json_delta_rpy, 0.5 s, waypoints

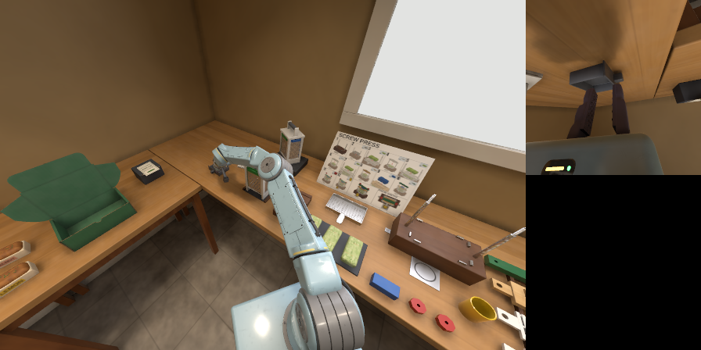R 824 174 73, 49 21 -85, -42 91 -1, 24. Base. Head -17 41. Camera 20 159 706, 72 -22 -66, -30 -95 0

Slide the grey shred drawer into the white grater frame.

{"arm": {"position": {"x": 27.1, "y": 8.2, "z": 12.1}, "rotation": {"roll": 3.1, "pitch": -7.0, "yaw": -5.1}}, "base": {"forward": -0.1, "left": -0.1, "turn_left": 0.0}}
